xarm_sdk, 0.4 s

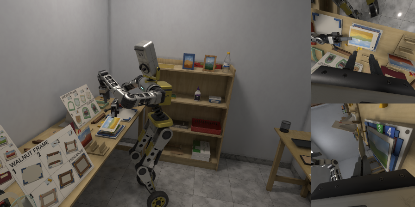R 344 -53 89, 27 94 -20, -10 -18 -98, 3. L 407 81 298, -13 -23 -96, 50 82 -27, 36. Base. Camera 611 1634 846, -34 -88 -34, -94 34 6
right.set_servo_cartesian([343.9, -53.4, 88.6, -101.6, 2.7, -16.4])
right.set_gripper_position(20)
left.set_servo_cartesian([406.6, 81.3, 297.8, -164.5, 0.3, 148.8])
left.set_gripper_position(277)
base.move(0.0, 0.0, 0.0)

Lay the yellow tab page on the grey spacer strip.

right.set_servo_cartesian([344.0, -53.8, 81.6, -101.5, 2.8, -16.3])
right.set_gripper_position(0)
left.set_servo_cartesian([406.7, 81.4, 297.7, -164.5, 0.2, 148.8])
